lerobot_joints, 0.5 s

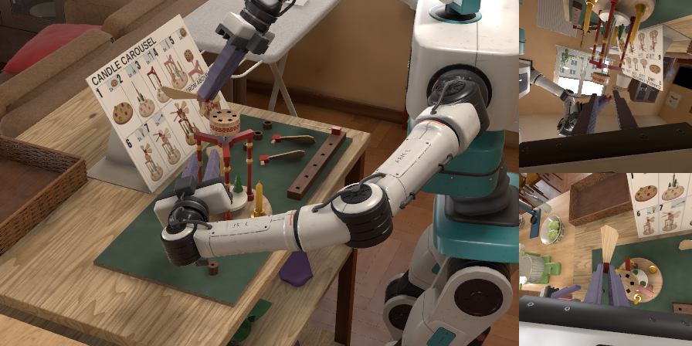R joints 111 1 -89 81 -97 74 -69, 537 133 321, 50 28 -82, -34 -81 -48, 11. L joints 67 65 -81 65 -1 84 96, 506 281 252, 12 -99 1, 92 11 -37, 32. Torso joints 363. Base. Camera 119 1633 1109, 17 -83 -53, -98 -20 0
{"right_j1.pos": 111.1, "right_j2.pos": 1.5, "right_j3.pos": -88.7, "right_j4.pos": 80.7, "right_j5.pos": -97.1, "right_j6.pos": 73.6, "right_j7.pos": -68.6, "right_grip.pos": 8, "left_j1.pos": 66.7, "left_j2.pos": 65.2, "left_j3.pos": -81.4, "left_j4.pos": 64.7, "left_j5.pos": -1.3, "left_j6.pos": 84.3, "left_j7.pos": 96.4, "left_grip.pos": 25, "t1.pos": 363.4, "forward.pos": 0.0, "left.pos": 0.0, "turn_left.pos": 0.0}

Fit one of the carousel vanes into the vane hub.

{"right_j1.pos": 113.2, "right_j2.pos": -0.6, "right_j3.pos": -90.8, "right_j4.pos": 79.6, "right_j5.pos": -94.6, "right_j6.pos": 77.6, "right_j7.pos": -102.3, "right_grip.pos": 5, "left_j1.pos": 66.7, "left_j2.pos": 65.2, "left_j3.pos": -81.4, "left_j4.pos": 64.7, "left_j5.pos": -1.3, "left_j6.pos": 84.3, "left_j7.pos": 96.4, "left_grip.pos": 25, "t1.pos": 363.4, "forward.pos": 0.0, "left.pos": 0.0, "turn_left.pos": 0.0}
